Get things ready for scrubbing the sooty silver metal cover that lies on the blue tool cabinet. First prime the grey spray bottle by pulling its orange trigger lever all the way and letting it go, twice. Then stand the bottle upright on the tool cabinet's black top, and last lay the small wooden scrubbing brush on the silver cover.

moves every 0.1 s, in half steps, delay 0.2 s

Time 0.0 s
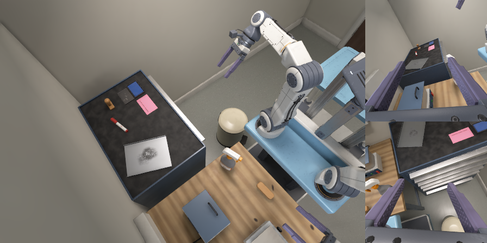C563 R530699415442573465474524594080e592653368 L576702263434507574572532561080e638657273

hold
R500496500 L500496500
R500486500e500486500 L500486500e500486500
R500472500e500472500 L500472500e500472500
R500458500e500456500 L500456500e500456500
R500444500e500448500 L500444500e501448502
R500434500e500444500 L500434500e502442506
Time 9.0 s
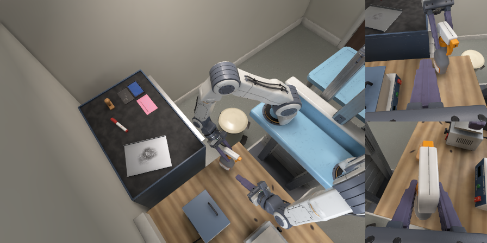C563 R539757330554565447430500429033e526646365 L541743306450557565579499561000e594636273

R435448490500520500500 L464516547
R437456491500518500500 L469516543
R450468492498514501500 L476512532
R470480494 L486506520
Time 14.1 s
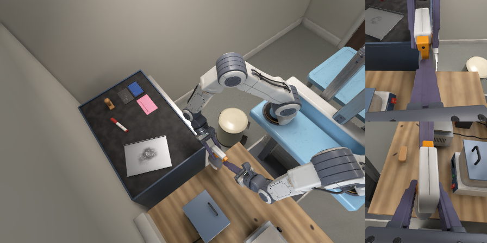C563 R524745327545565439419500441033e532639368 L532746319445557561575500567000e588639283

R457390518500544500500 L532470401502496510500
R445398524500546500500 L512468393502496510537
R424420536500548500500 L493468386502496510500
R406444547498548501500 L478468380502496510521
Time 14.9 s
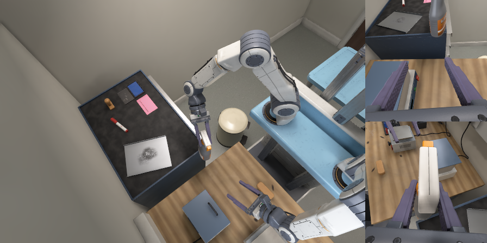C563 R504722337512565425401500484033e546628378 L536737286437550560572506570079e599638263

R370498575500550500500 L489486447
R370498575500550500500 L494494472
R370498575501550502500
R370498575501548502500
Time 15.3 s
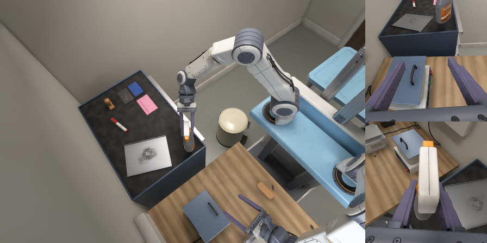C563 R484722348492565424401501511033e542632384 L533734273435548559570508571080e601639258

R370498577500550500500
R370498577500550500500
R371496579500550500500
R371496579501550502500
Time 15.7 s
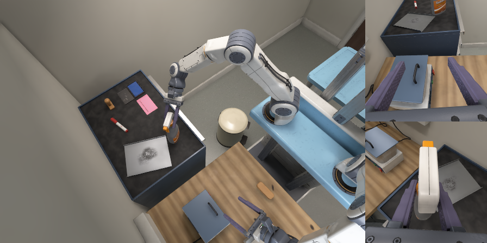C563 R463722360472565430407500538033e536637388 L533734273435547559570509571080e601639258

R371496579501550502500
R373498578501550502500
R374498580500550500500
R374496580500550500500
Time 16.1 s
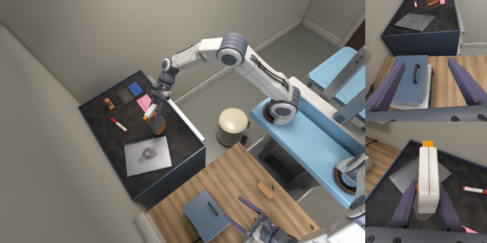C563 R442722373454565440421500561033e531644391 L532734273434547559570509571080e601639258

R374496580500550500500
R374498580501550502500
R379506576501548502500
R386516573501548502500
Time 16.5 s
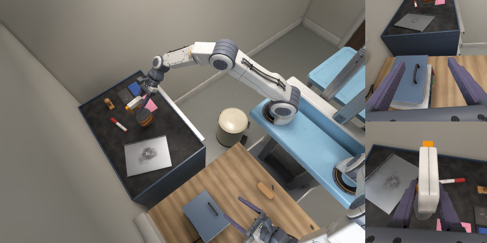C563 R422722386440566455440501580033e524654393 L532734273434547559570509571080e601639258

R404528563501542502500
R420538550501536502500
R445542535501526502500
R463542522501518502500
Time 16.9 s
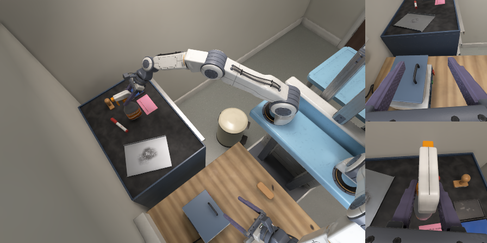C563 R405726397431566471462501592033e517669394 L532734273434548559570509571080e601639258

R483536511501510502500
R493528505
hold
R500506500
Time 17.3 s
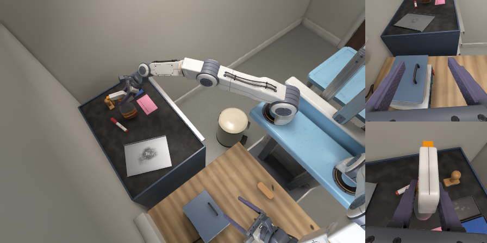C563 R399733401427565478471500596033e514677394 L532734273435548559570509571080e601639258

hold
hold
hold
R500498500500500500500
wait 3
R500500500500500500528
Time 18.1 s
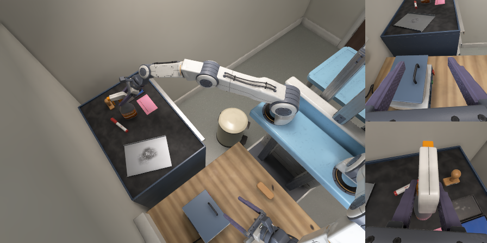C563 R399734401427565478472500596033e514678394 L533734273435547559570509571080e601639258

hold
hold
hold
R504502501
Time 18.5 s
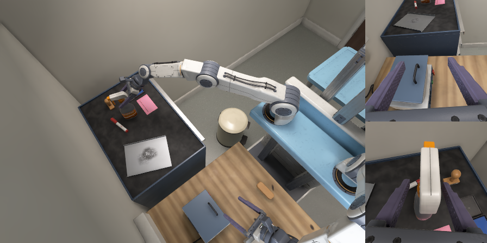C563 R399734401427565478472500596061e514678394 L533734273435547559570509571080e601639258

R517506505
R536506510
R558498519
R579488525
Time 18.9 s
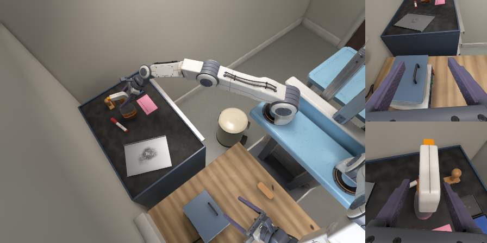C563 R401734402427565478472500596061e515674394 L532734273435547559570509571080e601639258

R597472527502498499500
R609464520502496499500
R614468503499488498500
R618482479499480498500
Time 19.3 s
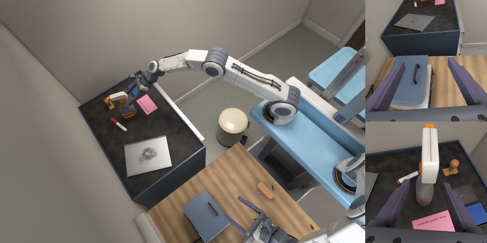C563 R417730406427565478471499596061e523658396 L533734273435547559570509571080e601639258

R618504451497470499500
R620522431497462499500
R619534418496458499500
R621540411496454501500
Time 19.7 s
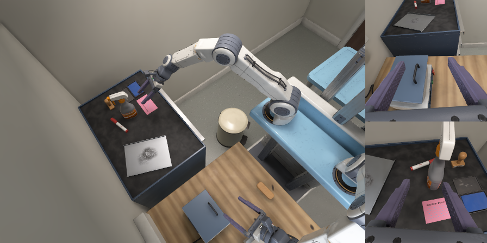C563 R433730400431565469459500591061e532645397 L533734273435547559570509571080e601639258

R622542409496454501500
R624542408496452501500
R625542410496452499500
R625542410496452499500
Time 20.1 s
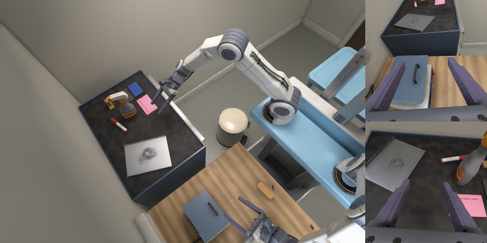C563 R452737386440564452438501578061e535641396 L533734273435547559570509571080e601639258

R625542412496454499500
R625542412496454499500
R625542412496454499500
R625542412496454499500
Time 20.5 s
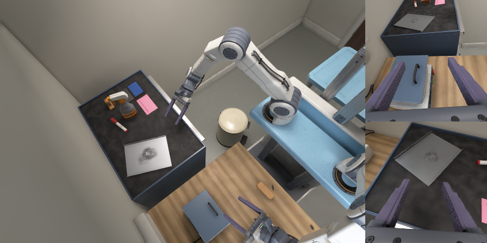C563 R472743372454563437420503560061e536641396 L533734273435547559570509571080e601639258

R626542414496452499500
R626540414496452501500
R628538413496454501500
R628534413496454501500
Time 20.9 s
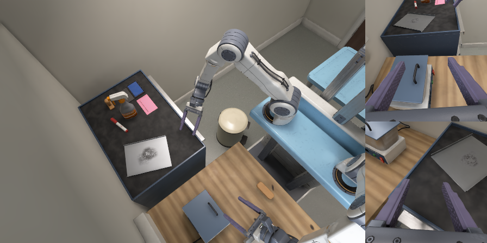C563 R494751356474561425406503535061e533643395 L533734273435547559570509571080e601639258

R629530415496454499500
R629526415496454499500
R631524416496454499500
R631524416496454499500
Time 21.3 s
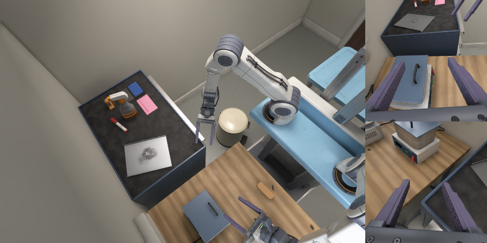C563 R512755344491559420401503514061e529645391 L533734273435547559570509571080e601639258

R631524416496454499500
R629524417496454499500
R630524419496454501500
R631524421496454501500
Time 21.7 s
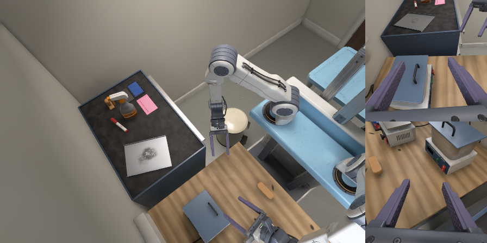C563 R533759330511557419401503488061e524649382 L533734273435547559570509571080e601639258

R631524421496454501500
R629528421496454499503
R624538425496454499500
R618552432496454501505
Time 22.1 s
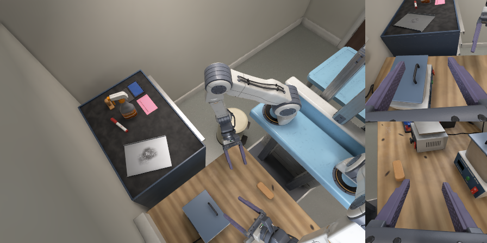C563 R553763317531556423407502464064e520656364 L533734273434548559570509571080e601639258

R609566437496456501500
R599572445496458501504
R584570455498464501500
R565556468498472501500
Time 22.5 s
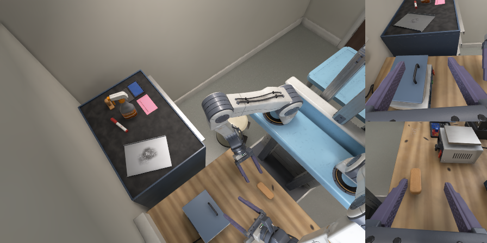C563 R571773306549554432419501442073e520668341 L533734273434548559570509571080e601639258

R540534481
hold
hold
R502502499
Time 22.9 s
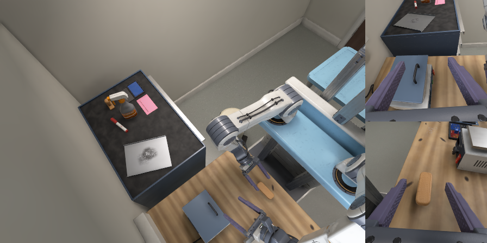C563 R580780302557554438427500432073e523676329 L533734273435548559570509571080e601639258

hold
R500502500500500500496
R505514492
R515532482500500500496
R524552472
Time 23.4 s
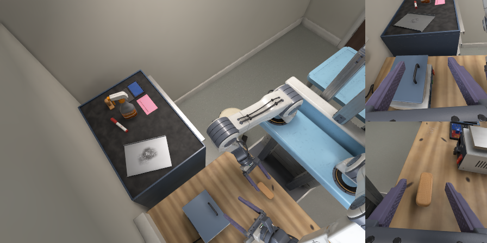C563 R580780302557554438427500432069e523677328 L533734273434547559570509571080e601639258

R531566468
R529568468
R525562474
R518550481
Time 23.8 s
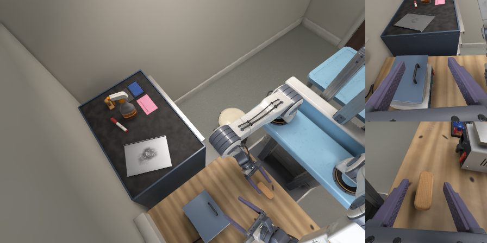C563 R583788297557554438427500432065e527687320 L533734273435547559570509571080e601639258

R515538488
R508524493
hold
hold
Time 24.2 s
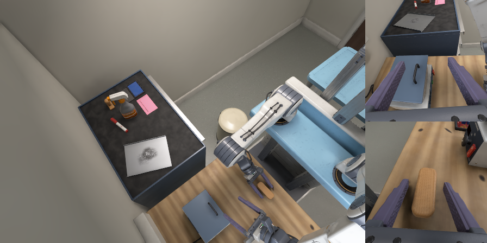C563 R586796294557554438427500432065e530694315 L533734273435547559570509571080e601639258

R500502500500500500460
R500500500500498500460
R500500500500498500460
R500500500500500500490
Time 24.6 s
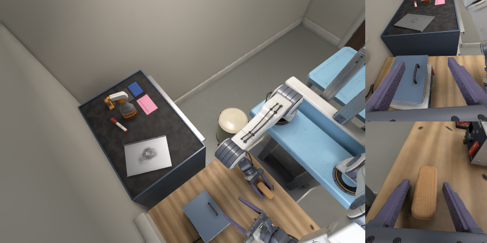C563 R587797294557554438427500432036e530695315 L533734273435547559570509571080e601639258

R500498500500500500490
R500488500500500500490
R500476500
R500462500
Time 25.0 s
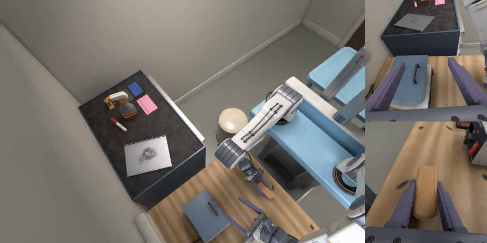C563 R587797294558554439427500432035e530694315 L533734273435547559570509571080e601639258

R500452500
R500450500
R500452500
R502466499
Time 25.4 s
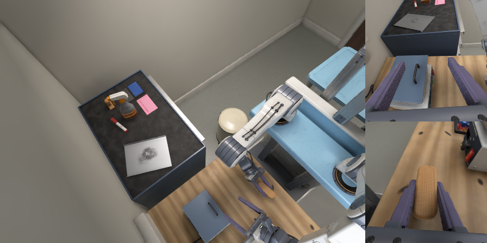C563 R587790294558554439427500432035e531687315 L533734273435547559570509571080e601639258

R500480500
hold
hold
hold
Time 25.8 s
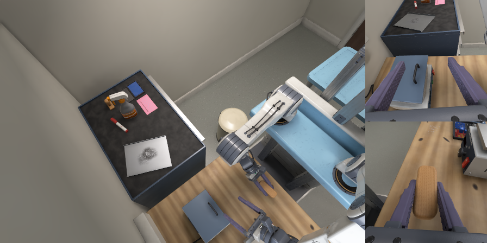C563 R587786294558554439427500431035e531683316 L533734273435547559570509571080e601639258

R486478503500506500500
R468456505500510500500
R446426509500516500500
R431408514500520500500
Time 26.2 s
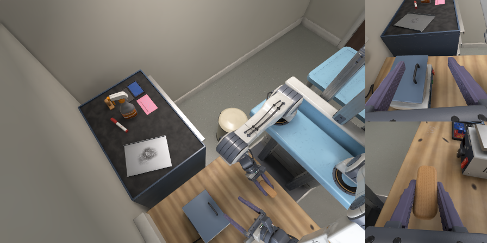C563 R585784294556554437426500433035e530680318 L533734273435547559570509571080e601639258

R420396519500524500500
R412392521500526500500
R402402523500526500500
R394414526500526500500
